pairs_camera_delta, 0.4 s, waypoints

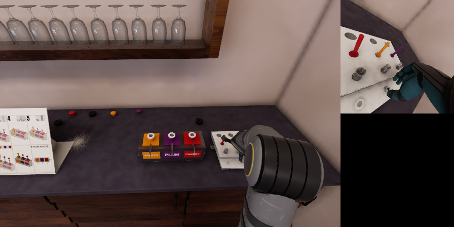R 338 202 721, 0 78 62, 85 -33 42, 24, tips 13 21 104, 18 57 105, 4 58 105. Base. Camera 662, 0 -78 -63

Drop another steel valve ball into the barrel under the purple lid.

position x=+1 y=+23 z=+19 grip=-1 thumb thumb_x=+0 thumb_y=+0 thumb_z=+0 index index_x=+0 index_y=+0 index_z=+0 middle middle_x=+0 middle_y=+0 middle_z=+0 | base forward=+0 left=+0 turn_left=+0.0
